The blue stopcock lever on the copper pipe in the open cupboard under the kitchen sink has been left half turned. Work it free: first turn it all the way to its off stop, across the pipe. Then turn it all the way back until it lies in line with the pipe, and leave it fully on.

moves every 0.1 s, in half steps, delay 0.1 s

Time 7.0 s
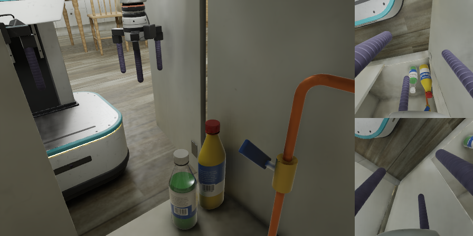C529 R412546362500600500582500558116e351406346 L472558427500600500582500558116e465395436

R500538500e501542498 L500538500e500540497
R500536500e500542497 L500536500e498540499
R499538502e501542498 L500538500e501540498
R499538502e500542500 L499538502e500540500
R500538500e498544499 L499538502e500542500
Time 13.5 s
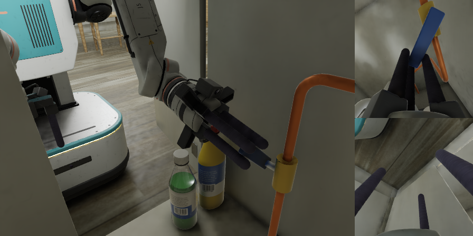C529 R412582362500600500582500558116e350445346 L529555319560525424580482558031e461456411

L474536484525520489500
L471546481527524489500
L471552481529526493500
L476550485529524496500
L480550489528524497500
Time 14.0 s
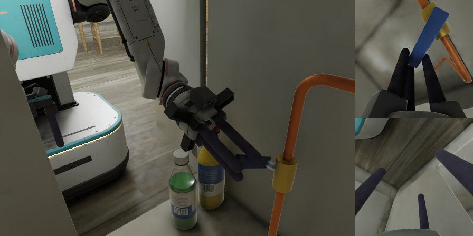C529 R412582362500600500582500558116e350445346 L525561317553534422583459538032e457458408

L485548493528522497500
L485548496528522497500
L487550497529522496500
L490550500528522494500
L492546501523518498500
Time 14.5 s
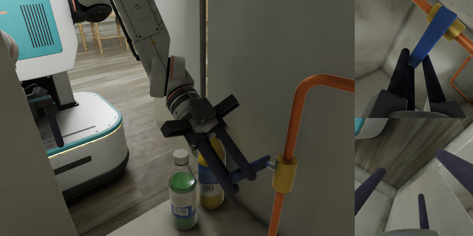C529 R412582362500600500582500558116e350445346 L523569316543548424582443510032e457459408

L493540502518512500500
hold
L496530502506504505500
R498500499
hold
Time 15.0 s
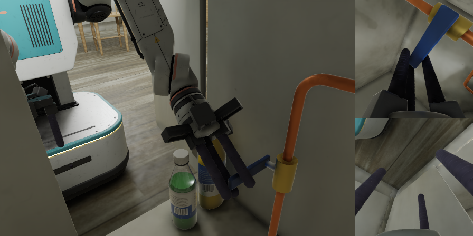C529 R412582362500600500582500558116e350445346 L522571316539554425580440498031e459459409

L496526502502500504500
L496514502496496507500
L497496500488490511500
R500498503 L499476502479482516500
L505456504469478519500
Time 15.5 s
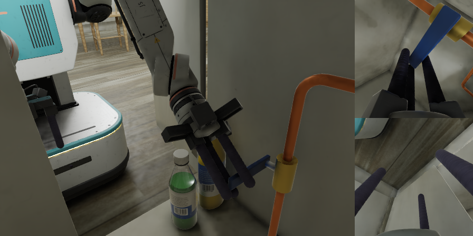C529 R412583362500600500582500558116e350445346 L522571316540553425582443503031e459458409

L509440508465474518500
L515436510464472515500
R500498500 L518442512467474512500
R500498500 L521450512468474510500
L524454515468474510500
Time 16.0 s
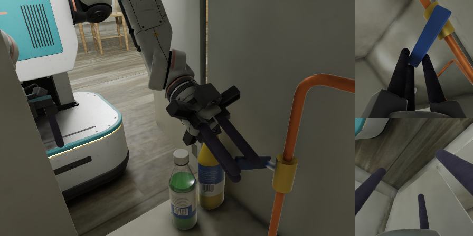C529 R412582362500600500582500558116e349444346 L524561317547540421587463533032e461454412

L526458516468474510500
L530460517468474510500
L532464518467472512500
L535466521467472512500
L538470520470472511500
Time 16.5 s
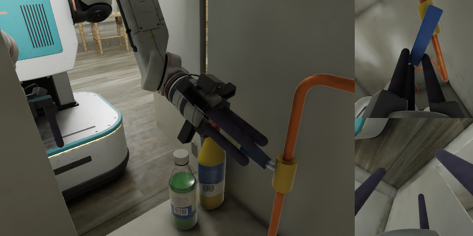C529 R412582362500600500582500558116e349444346 L529554320559526424580486558031e462454413

L539472522470474511500e520512501
L542476521468474510500e523514501
L545478524468472510500
L547480525470470511500
L548484527471468510500
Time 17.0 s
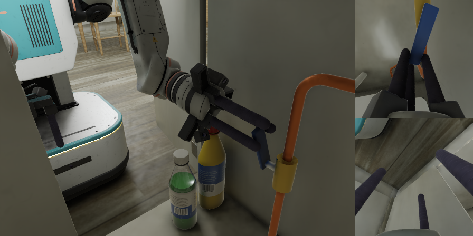C529 R412582362500600500582500558116e350444346 L534549324570516430568515572031e466455415

L548488529471468510500
L547492531471468510500
L547494531472470508500
L542498527478472508500
L537500525482478506500
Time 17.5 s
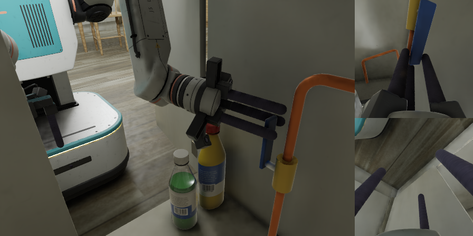C529 R412582362500600500582500558116e350444346 L541548329582510443548543577031e471458415

L538500523489484504500
L538498523
L527498514
L515498507
L513498506
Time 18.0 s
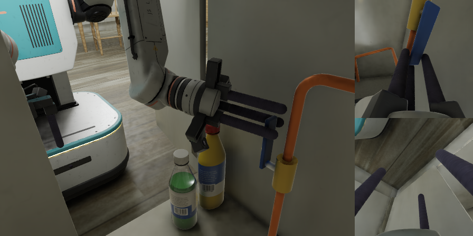C529 R412582362500600500582500558116e350445346 L541548330584510447543548576031e472459415

L515498507500492497500
L515498507
L513498506
L512498505498494499539
L507498504
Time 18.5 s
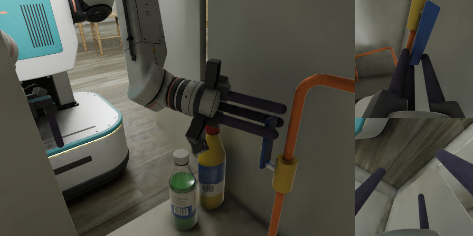C529 R412582362500600500582500558116e350445346 L541548330585509448542548577031e471460414

L500498503
L493498502
L489496504
L481494510
L469494519
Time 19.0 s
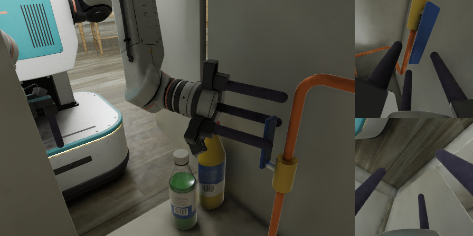C529 R412582362500600500582500558116e350444346 L540548330586508450540549578070e470460413

R502498501 L453488531
L437484539
L423478540
L412474541
L412470541
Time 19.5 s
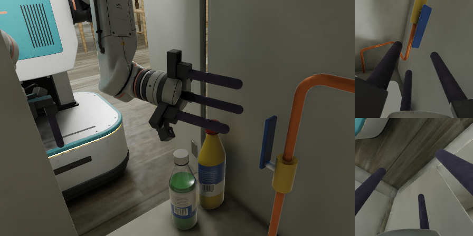C529 R412582362500600500582500558116e350445346 L523544339586509450540549578070e461452414

L414466538
L428470531
L447476521
L471486510
hold
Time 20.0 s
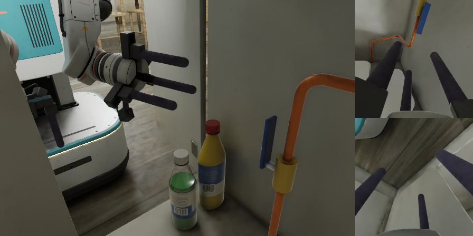C529 R412582362500600500582500558116e350445346 L504537347586509450540549578070e448442418

L499498502
hold
hold
hold
hold
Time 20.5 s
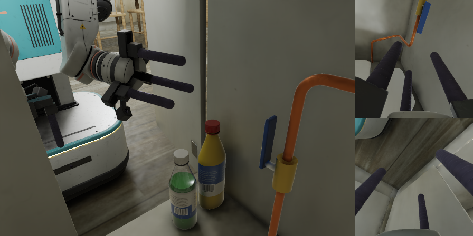C529 R412582362500600500582500558116e350445346 L503537347586508450540549578070e447441418

hold
hold
hold
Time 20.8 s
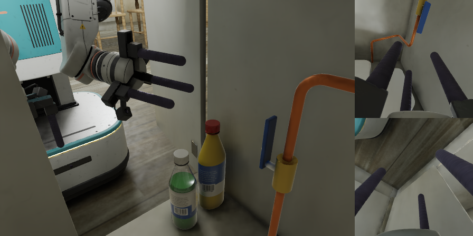C529 R412582362500600500582500558116e350445346 L503537347586508450540549578070e447441418

hold
hold
hold
hold
hold
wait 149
done
